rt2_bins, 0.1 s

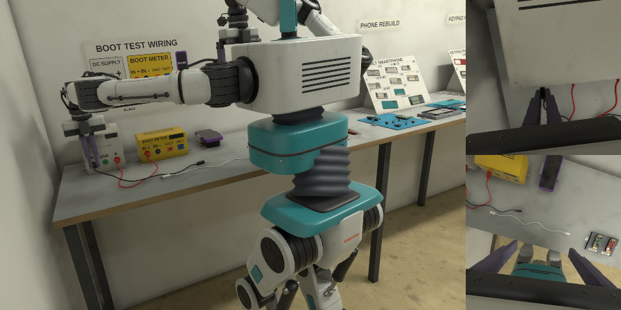R 305 9 299, 0 0 -100, 0 -100 0, 128. L 536 507 57, 1 -1 -100, -10 -99 1, 11. Base. Camera -615 603 424, 81 -47 -34, -52 -85 -8

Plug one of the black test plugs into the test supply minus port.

0 128 128 128 128 128 128 0 129 128 127 128 128 128 255 128 128 128
